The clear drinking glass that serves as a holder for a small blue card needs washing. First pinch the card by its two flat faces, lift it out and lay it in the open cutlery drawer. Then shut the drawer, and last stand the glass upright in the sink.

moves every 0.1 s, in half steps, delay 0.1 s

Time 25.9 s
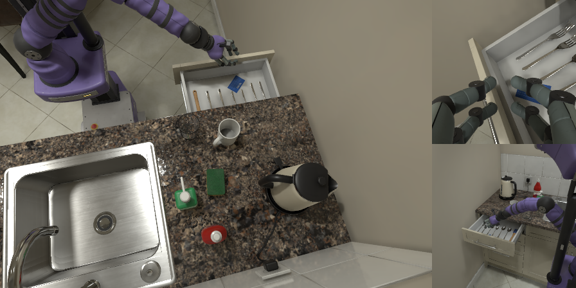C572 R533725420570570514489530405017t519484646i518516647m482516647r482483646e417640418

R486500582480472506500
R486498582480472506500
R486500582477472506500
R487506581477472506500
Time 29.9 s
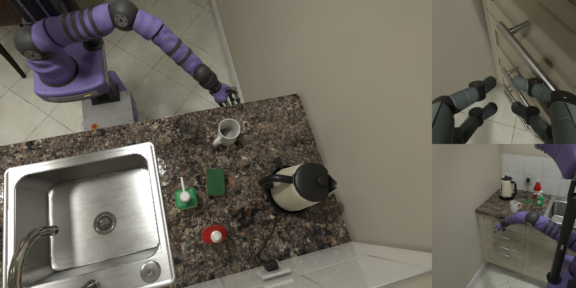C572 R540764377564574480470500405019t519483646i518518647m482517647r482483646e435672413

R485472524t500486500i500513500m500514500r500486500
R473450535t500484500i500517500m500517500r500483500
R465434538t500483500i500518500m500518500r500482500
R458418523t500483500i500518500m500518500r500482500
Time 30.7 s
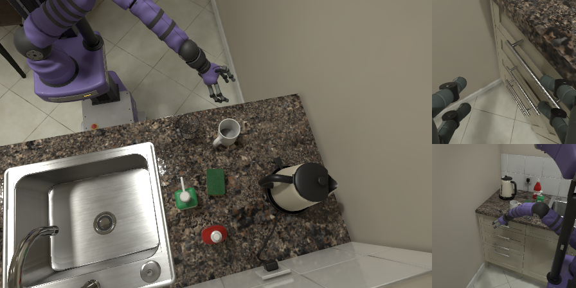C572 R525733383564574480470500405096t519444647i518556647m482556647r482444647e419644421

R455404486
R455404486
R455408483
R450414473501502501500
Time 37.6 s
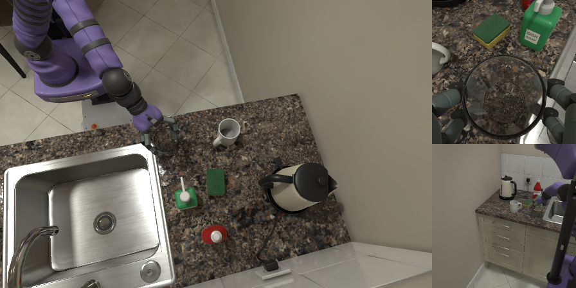C572 R468704308544576452427500432065t519460646i518541646m482540646r482461646e398622400

R436502422500530500500
R436502422500528500500e525518483
R435500424500528500500
R436500422499528501500
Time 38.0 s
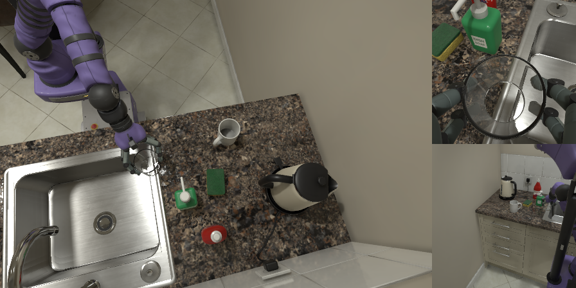C572 R453705290533576444414500450065t519460646i518541646m482540646r482461646e403626396

R436502422499528501500
R438508424500528500500
R440514427499528499500
R445528428497524500500
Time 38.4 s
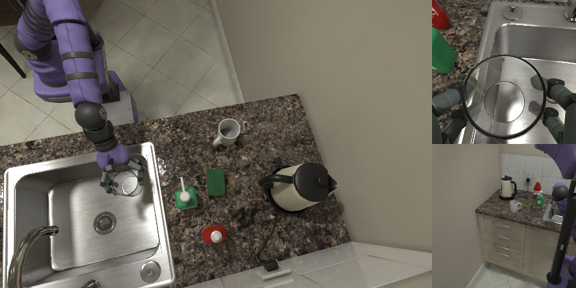C572 R438706273520576438405500469065t519460646i518541646m482540646r482461646e408632387

R453546434500520500500
R464564445500516500500
R479576459500512500500
R490584473
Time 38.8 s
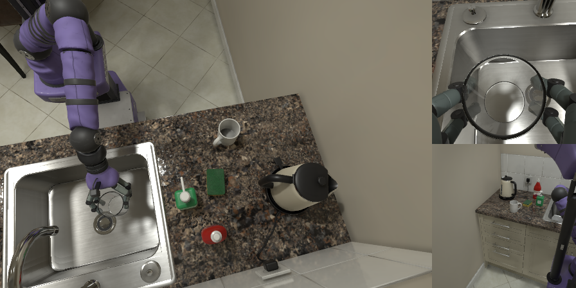C572 R429718259511576436401500483065t519460646i518541646m482540646r482461646e413641375

R497588480497502500500
R500588486
R503588489500500500500e504534453
R503582489
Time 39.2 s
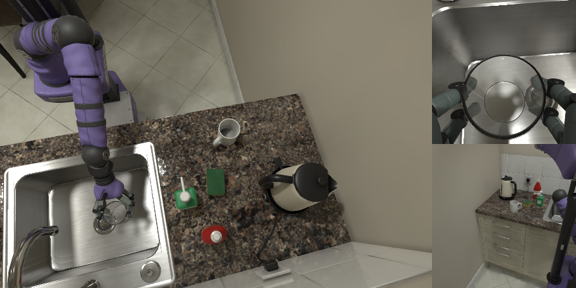C572 R428738255509576435401500485065t519460646i518541646m482540646r482461646e414648365

R503572489
R501552493
R501538499
R501530501
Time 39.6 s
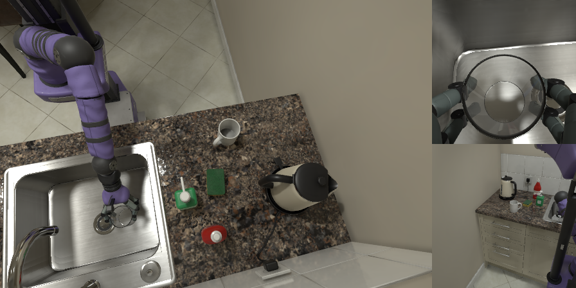C572 R429753253509576435401500485065t519460646i518541646m482540646r482461646e411653356

R500526500
R500524500
R499522501
R499512501
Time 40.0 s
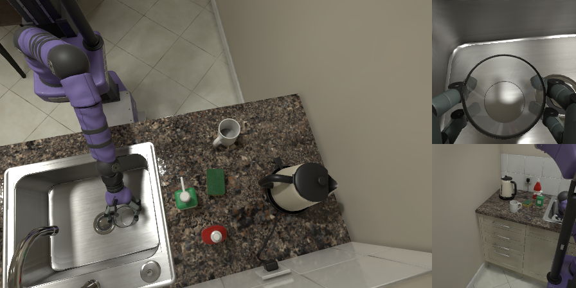C572 R429760253509576435401500485065t519460646i518541646m482540646r482461646e407654350

hold
hold
hold
Rt500517498i500473495m500473495r500526495
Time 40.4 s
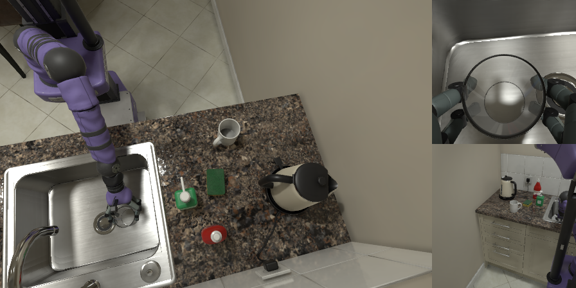C572 R428760253510576435401500485065t519460646i518541646m482540646r482461646e407654350

Rt500506499i500490499m500491499r500509499
R501500499t500499500i500501500m500501500r500499500
Rt500499500i500501500m500501500r500499500
Rt500499500i500501500m500501500r500499500
R500496500t500498500i500502500m500502500r500498500
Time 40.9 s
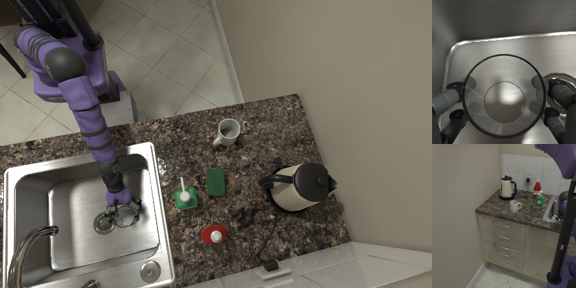C572 R429760253510576435401500485070t519457646i518543646m482542646r482459646e407654350

R500482503t500495500i500505500m500505500r500494500
R499466507t500489500i500511500m500511500r500488500
R499450513t500486500i500514500m500515500r500485500
R497440514t500485500i500515500m500516500r500484500
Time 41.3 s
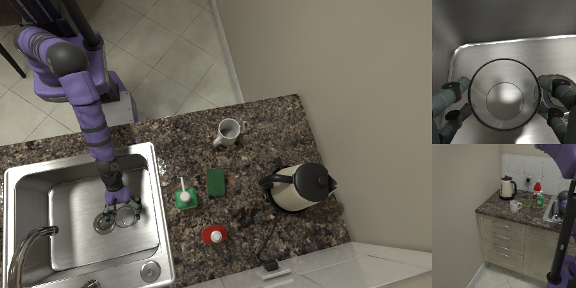C572 R428754254510576435401500485091t519446646i518553647m482552647r482448647e410651356

R497434520
R494432525
R493426533
R493424541
